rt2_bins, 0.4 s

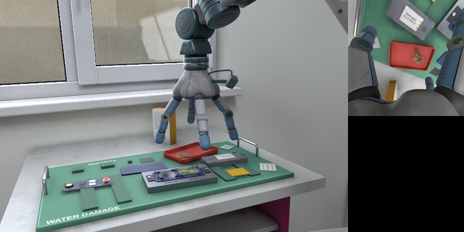R 548 160 59, -1 0 -100, 3 100 0, 160, tips 0 -91 158, 121 0 141, 0 92 158, -122 0 140. Camera -116 274 246, 98 -9 -20, -10 -99 -3

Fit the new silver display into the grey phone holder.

0 132 118 133 128 128 152 52 128 137 127 128 128 128 128 120 127 128 128 128
